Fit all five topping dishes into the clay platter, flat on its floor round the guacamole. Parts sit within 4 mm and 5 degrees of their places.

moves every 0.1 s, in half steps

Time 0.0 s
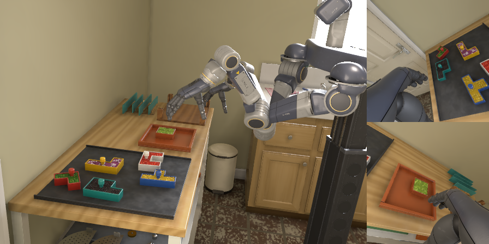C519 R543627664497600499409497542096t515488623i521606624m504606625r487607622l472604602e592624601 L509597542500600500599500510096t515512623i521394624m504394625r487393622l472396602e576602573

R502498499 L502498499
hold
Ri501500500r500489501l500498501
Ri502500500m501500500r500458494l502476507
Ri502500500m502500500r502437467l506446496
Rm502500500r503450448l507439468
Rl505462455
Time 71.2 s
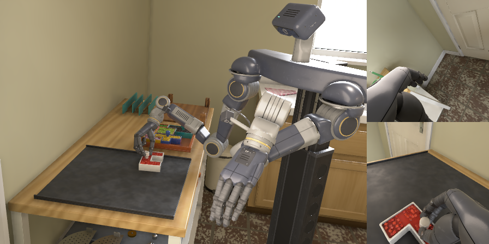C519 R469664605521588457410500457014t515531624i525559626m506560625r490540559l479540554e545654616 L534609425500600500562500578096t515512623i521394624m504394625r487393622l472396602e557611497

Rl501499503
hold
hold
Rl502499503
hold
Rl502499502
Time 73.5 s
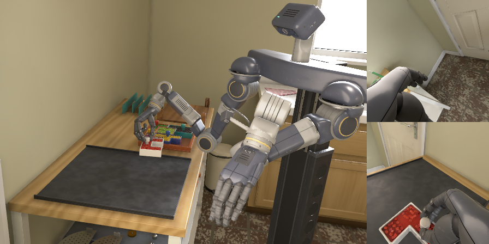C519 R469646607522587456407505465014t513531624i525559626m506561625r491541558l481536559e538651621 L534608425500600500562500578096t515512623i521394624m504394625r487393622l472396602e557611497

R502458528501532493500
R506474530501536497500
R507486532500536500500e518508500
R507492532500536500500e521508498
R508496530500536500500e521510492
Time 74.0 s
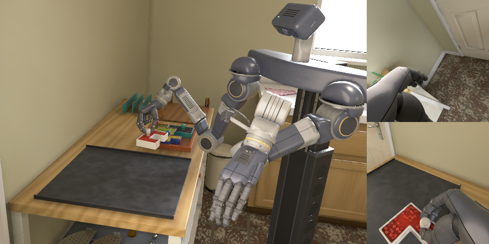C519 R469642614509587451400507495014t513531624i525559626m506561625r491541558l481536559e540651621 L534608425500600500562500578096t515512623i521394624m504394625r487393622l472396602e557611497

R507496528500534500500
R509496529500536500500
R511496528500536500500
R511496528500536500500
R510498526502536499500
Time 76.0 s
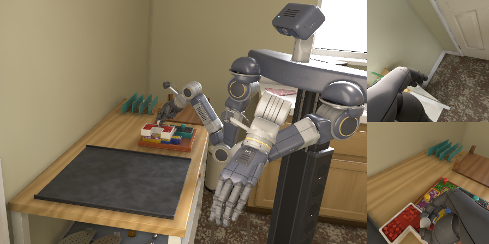C519 R481642644453587485483507598014t513531624i525559626m506561625r491541557l481536559e555657607 L534609425500600500562500578096t515512623i521394624m504394625r487393622l472396602e557611497

R522496518500536500500
R522498518500536500500
R524498517500536500500
R526496516500536500500
R524496517500536500500
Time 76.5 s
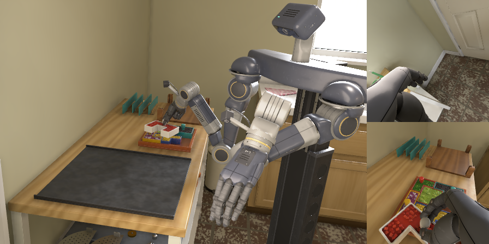C519 R487641649451587503518507598014t513531624i525559626m506561625r491541557l481536559e554657607 L534609425500600500562500578096t515512623i521394624m504394625r487393622l472396602e557611497

R524496517500536500500
R526496516500536500500e490498512
R528498516500536500500e490498512
R528498517498536501500e485498505
R528496516498534501500e476498483
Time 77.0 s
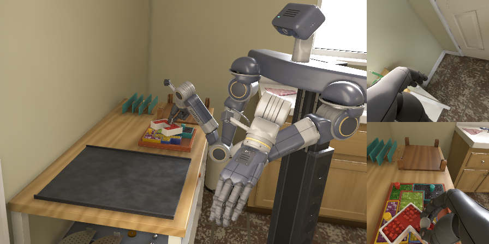C519 R493642654454587518548507588014t513531624i525559626m506561625r491541557l481536559e551657609 L534609425500600500562500578096t515512623i521394624m504394625r487393622l472396602e557611497

R528494516500536500500e468498462
R528498513500536500500e468496453
R530498512500536500500e469494455
R533498513500536500500e468490462
R533498513500536500500e468490467
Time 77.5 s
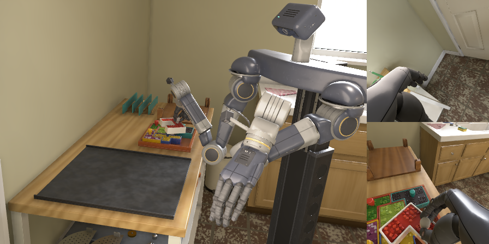C519 R501642659462587532575508566014t513531624i525559626m506561625r491541557l481536559e542655598 L534609425500600500562500578096t515512623i521394624m504394625r487393622l472396602e557611497

R531498514500536500500e470488470
R531500514500536500500e472488474
R533508513500536500500e479490479
R535518512500536500500e488494484
R530530512500530500500e499498485
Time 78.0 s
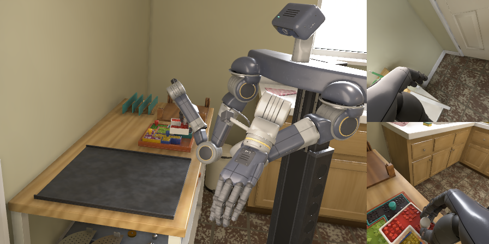C519 R510644663476587543593507537014t513531624i525559626m506561625r491541557l481536559e536652591 L534609425500600500562500578096t515512623i521394624m504394625r487393622l472396602e557611497

R524540508500522500500e509502482
R515538504500514500500e514502482
R507528501e512502483
R504514498e506500488
hold
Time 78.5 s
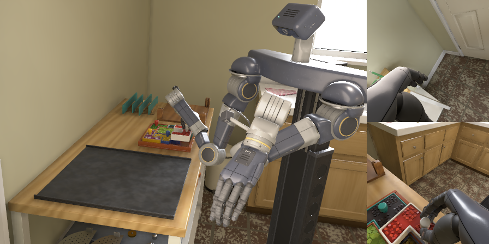C519 R513654664481587546596507526014t513531624i525559626m506561625r491541557l481536559e539653587 L534609425500600500562500578096t515512623i521394624m504394625r487393622l472396602e557611497

hold
hold
hold
R501502502500504500500
R501506502499506498500e487494491
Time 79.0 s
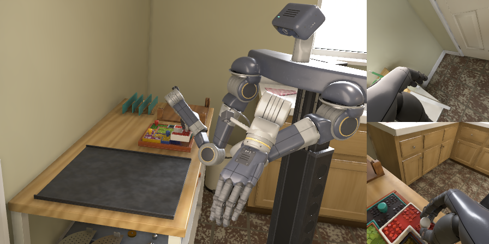C519 R513654664483587546597507524014t513531624i525559626m506561625r491541557l481536559e539653587 L534608425500600500562500578096t515512623i521394624m504394625r487393622l472396602e557611497

R500510500e491494486
R502512499500502500500e498496487
R502512499e504498489
R502512499e505500491
R503516501e506500490
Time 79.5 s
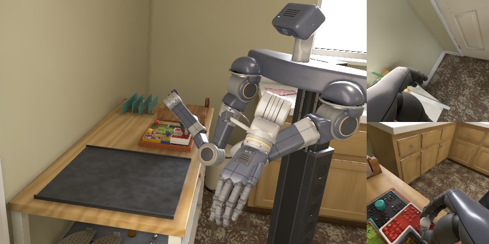C519 R512658664484587546597506523014t513531624i525559626m506561625r491541557l481536559e538652584 L534608425500600500562500578096t515512623i521394624m504394625r487393622l472396602e557611497

R503518501e506500490
R504518498e506500490
R504516498e506500488
R502510499e501498488
R502504499e497496490
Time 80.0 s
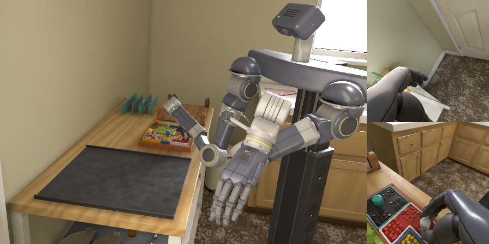C519 R512664665484587546597506523014t513531624i525559626m506561625r491541557l481536559e540652582 L534608425500600500562500578096t515512623i521394624m504394625r487393622l472396602e557611497

Re497498493
hold
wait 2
R503498501t502510497i499495498m500496498l500499501
Rt501500500i500499500m500499500l500501500
R502496499t500499500i500502500m500501500l500501500e495496494
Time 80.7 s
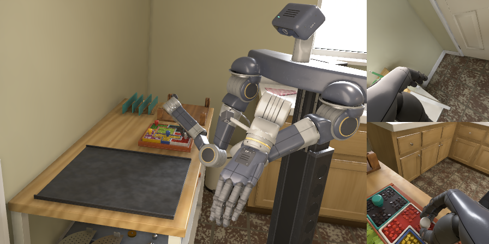C519 R512664665484587546597506523016t513530624i525559626m506562625r491541557l480536559e539651581 L534608425500600500562500578096t515512623i521394624m504394625r487393622l472396602e557611497

R502492499t500498500i500503500m500503500e489492487
R502478499t500497500i500504500m500504500l501500500e478486482
R503460501501500502500t501493500i500511500m500508500r500500502l500501500e469482482
R503436501504500505500t502485500i499517499m500515500r500500504e455470475
R504416498510500506500t502480500i499522499m500520500r500499503e451466477
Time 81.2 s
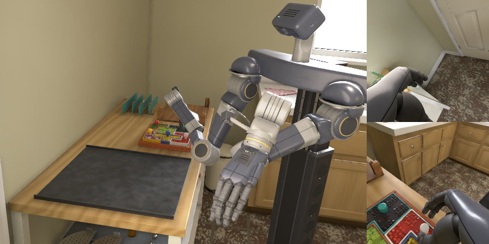C519 R512652665482586548597508523041t514518624i524575626m506575626r491541560l479537559e532646576 L534609425500600500562500578096t515512623i521394624m504394625r487393622l472396602e557611497

R505408497514500511500t501486500l500501500
R505410497521500516500i500508500r500500502l500501500
R505430497522500518500i500502500r500500502l500501500
R504454498520500515500t501499500l500501500
R502472499516500510500r499500502
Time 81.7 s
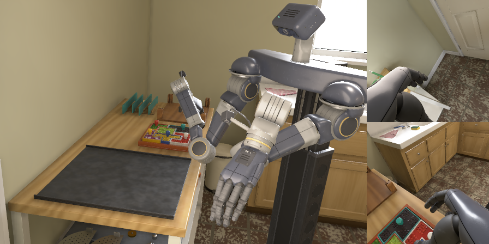C519 R513633664471573562595517525064t515507624i524586625m506586625r491540563l479538559e528643574 L534609425500600500562500578096t515512623i521394624m504394625r487393622l472396602e557611497

R503482501511500508500
R503492501r500500502
Rr500500502
Rr500500502
hold
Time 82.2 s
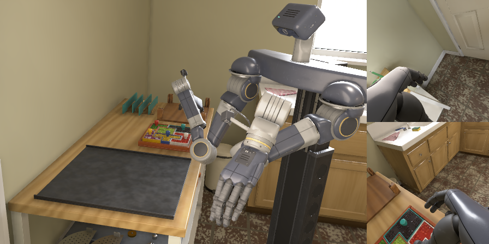C519 R512631664469570564595518526064t515507624i524586625m506586625r490540565l479539559e529644574 L534609425500600500562500578096t515512623i521394624m504394625r487393622l472396602e557611497

hold
hold
hold
hold
hold
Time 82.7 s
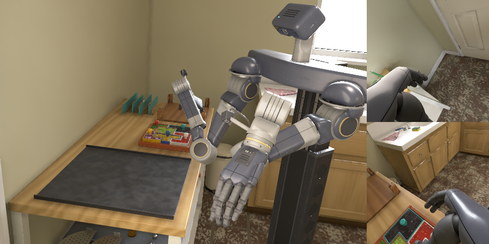C519 R513631664469570564595518526064t515507624i524586625m506586625r490540566l479539559e529644574 L534609425500600500562500578096t515512623i521394624m504394625r487393622l472396602e557611497

done
